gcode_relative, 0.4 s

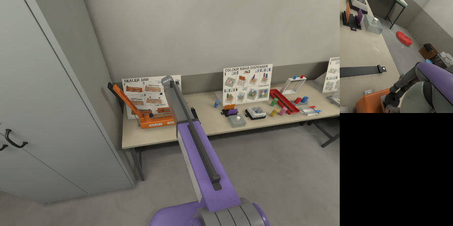R 740 -51 111, 0 -1 -100, -76 -65 0, 21, tips 14 28 122, 24 64 123, 6 64 123, -8 28 64, -17 31 56. Base. Head -10 47. Camera 37 157 867, 67 -12 -73, -17 -98 0

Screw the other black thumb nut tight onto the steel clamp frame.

G91 G1 X-0.1 Y0.2 Z-2.9 A0.0 B0.0 C4.8 S22.5
M100 (thumb) -2.1 -21.3 7.3
M100 (index) 1.7 10.6 2.3
M100 (middle) 0.3 11.6 4.3
M100 (ring) -0.9 0.0 1.3
